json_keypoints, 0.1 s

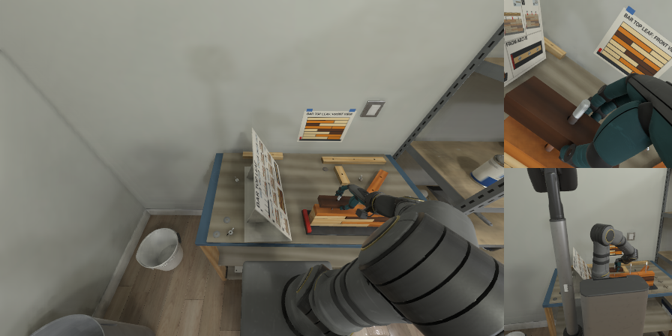R 346 -162 190, 15 25 -96, 99 -3 15, 35, tips 14 15 105, 18 62 105, 3 62 106. Base. Head 0 47. Camera 19 158 713, 68 0 -73, 0 -100 0
{"arm": {"points": [328.0, -191.2, 304.9, 319.0, -160.9, 185.9, 373.2, -162.3, 194.1], "thumb": [13.5, 14.6, 104.5], "index": [18.0, 62.1, 105.2], "middle": [3.4, 62.0, 105.5]}, "base": [0.0, 0.0, 0.000], "head": [0.000, 0.819]}

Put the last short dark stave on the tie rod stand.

{"arm": {"points": [328.3, -189.9, 289.8, 326.4, -159.9, 171.9, 366.4, -160.9, 177.9], "thumb": [16.2, 36.7, 99.4], "index": [17.4, 47.6, 101.9], "middle": [3.7, 54.7, 102.9]}, "base": [0.0, -0.1, 0.000]}
